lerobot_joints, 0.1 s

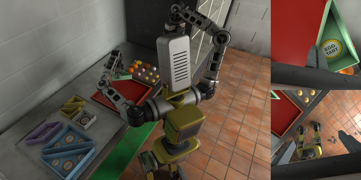R joints 164 22 -133 73 -28 109 -145, 363 -176 432, 0 0 -100, 0 -100 0, 110. L joints 87 19 -75 60 -99 101 112, 567 138 95, -1 0 -100, 95 -30 -1, 3. Torso joints 418. Base. Camera -485 455 1031, 65 -28 -70, -41 -91 -1
{"right_j1.pos": 164.1, "right_j2.pos": 22.2, "right_j3.pos": -132.7, "right_j4.pos": 73.3, "right_j5.pos": -28.4, "right_j6.pos": 109.5, "right_j7.pos": -144.9, "right_grip.pos": 100, "left_j1.pos": 87.3, "left_j2.pos": 19.2, "left_j3.pos": -74.9, "left_j4.pos": 59.7, "left_j5.pos": -99.2, "left_j6.pos": 101.4, "left_j7.pos": 111.9, "left_grip.pos": 3, "t1.pos": 418.1, "forward.pos": 0.0, "left.pos": 0.0, "turn_left.pos": 0.0}

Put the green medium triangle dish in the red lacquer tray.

{"right_j1.pos": 164.1, "right_j2.pos": 22.2, "right_j3.pos": -132.7, "right_j4.pos": 73.3, "right_j5.pos": -28.3, "right_j6.pos": 109.5, "right_j7.pos": -144.8, "right_grip.pos": 100, "left_j1.pos": 87.7, "left_j2.pos": 15.3, "left_j3.pos": -75.2, "left_j4.pos": 52.9, "left_j5.pos": -100.2, "left_j6.pos": 99.7, "left_j7.pos": 113.0, "left_grip.pos": 0, "t1.pos": 418.2, "forward.pos": -0.1, "left.pos": 0.1, "turn_left.pos": 0.0}
